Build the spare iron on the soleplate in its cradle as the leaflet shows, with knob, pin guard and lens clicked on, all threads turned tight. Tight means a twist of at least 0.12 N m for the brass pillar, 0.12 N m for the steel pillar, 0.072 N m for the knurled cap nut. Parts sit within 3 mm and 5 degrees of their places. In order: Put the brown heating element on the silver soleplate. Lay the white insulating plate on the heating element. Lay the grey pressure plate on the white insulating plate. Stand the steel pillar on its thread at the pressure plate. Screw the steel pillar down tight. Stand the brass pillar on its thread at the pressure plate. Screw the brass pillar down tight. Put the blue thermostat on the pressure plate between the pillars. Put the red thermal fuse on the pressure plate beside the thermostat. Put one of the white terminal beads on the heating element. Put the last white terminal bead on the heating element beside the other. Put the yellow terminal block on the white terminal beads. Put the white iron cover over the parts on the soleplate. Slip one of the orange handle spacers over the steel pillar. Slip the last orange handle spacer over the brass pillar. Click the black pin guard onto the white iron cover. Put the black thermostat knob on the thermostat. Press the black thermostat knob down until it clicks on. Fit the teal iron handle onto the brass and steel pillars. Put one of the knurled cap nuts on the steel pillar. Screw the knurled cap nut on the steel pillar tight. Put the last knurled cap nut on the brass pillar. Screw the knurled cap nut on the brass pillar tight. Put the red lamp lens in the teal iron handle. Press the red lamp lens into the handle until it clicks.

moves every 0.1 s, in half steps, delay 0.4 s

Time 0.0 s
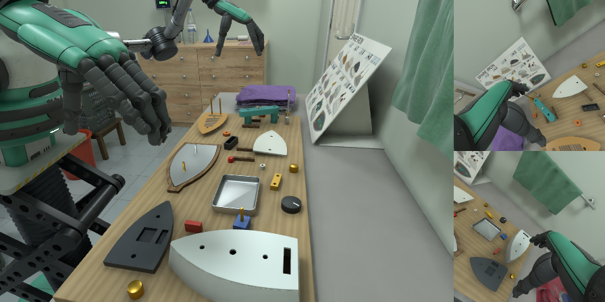C529 R464530323500600500599500487096t515488623i521606624m504606625r487607622l472604602e391524270 L507527446500600500401500514096t515512623i521394624m504394625r488393622l472396602e440526506

hold
B499504497
B496514489
B493527480
B491535475
B490535476
B492527481
B496514489
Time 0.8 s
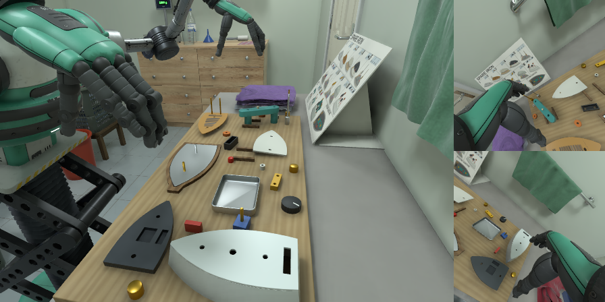C529 R462531323499600501599501485096t515488623i521606624m504606625r487607622l472604602e389524272 L508527445500600501401500516096t515512623i521394624m504394625r488393622l472396602e441526508

hold
hold
hold
hold
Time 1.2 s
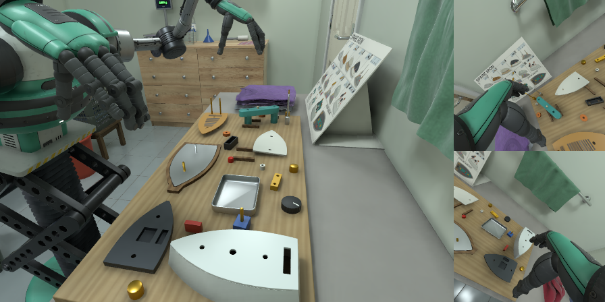C529 R455530334500600500598500478096t515488623i521606624m504606625r487607622l472604602e379524285 L508527453500600500403500522096t515512623i521394624m504394625r488393622l472396602e446526517

hold
hold
hold
hold
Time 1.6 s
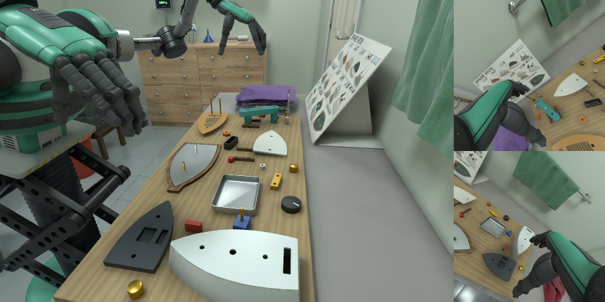C529 R455530331499600500598501478096t515488623i521606624m504606625r487607622l472604602e378524285 L509527450500600500403500523096t515512623i521394624m504394625r488393622l472396602e447526517

hold
hold
hold
R504498501500498498500
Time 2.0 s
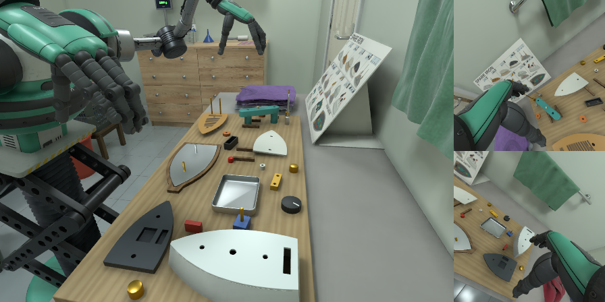C529 R455530332500600500598501478096t515488623i521606624m504606625r487607622l472604602e378524286 L509527451500600500403500523096t515512623i521394624m504394625r488393622l472396602e447526517

R511498502499496494500
R519496502498492492500
R525494503495490489500e498498498
R530494504495488485500e494492499
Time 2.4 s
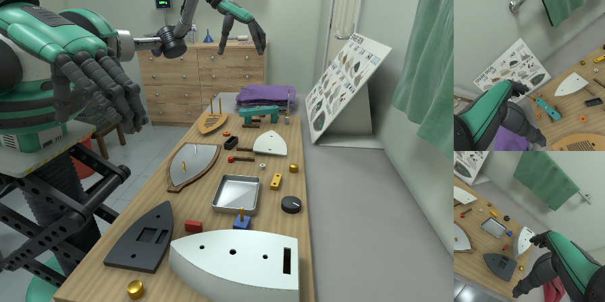C529 R455530332500600500598500478096t515488623i521606624m504606625r487607622l472604602e378524286 L509527451500600500403500523096t515512623i521394624m504394625r488393622l472396602e447526517

R535490502492484481500e491494498
R542486503491482477500e494494499
R546484504488480474500e494496499
R550482503485476471500e492496500
